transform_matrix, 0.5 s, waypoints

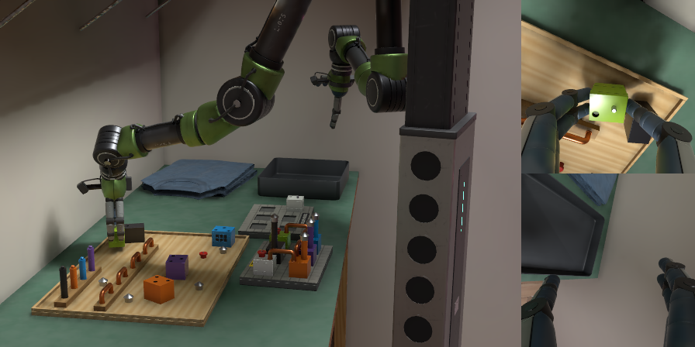R 320 -511 1095, 48 -57 -67, 43 -51 74, 126, tips 0 -75 146, 12 74 147, -12 74 147. L 600 212 875, 0 0 -100, 55 -83 0, 39, tips 0 28 144, 12 -28 146, -12 -28 146. Base. Camera -454 1718 1481, 39 -88 -25, -91 -41 0
right matrix: 0.765 0.430 0.480 0.320 0.644 -0.513 -0.567 -0.511 0.002 0.743 -0.669 1.095; gripper: 0.126; thumb: 0.000 -0.075 0.146; index: 0.012 0.074 0.147; middle: -0.012 0.074 0.147
left matrix: 0.832 0.554 0.004 0.600 0.554 -0.832 0.003 0.212 0.005 0.000 -1.000 0.875; gripper: 0.039; thumb: 0.000 0.028 0.144; index: 0.012 -0.028 0.146; middle: -0.012 -0.028 0.146
base: 0.000 0.000 0.000

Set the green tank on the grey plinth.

right matrix: 0.765 0.430 0.480 0.320 0.644 -0.514 -0.566 -0.511 0.003 0.742 -0.670 1.095
left matrix: 0.992 0.123 -0.001 0.519 0.123 -0.992 0.000 0.143 -0.001 0.000 -1.000 0.944; gripper: 0.024; thumb: 0.000 0.014 0.141; index: 0.012 -0.016 0.143; middle: -0.012 -0.016 0.143
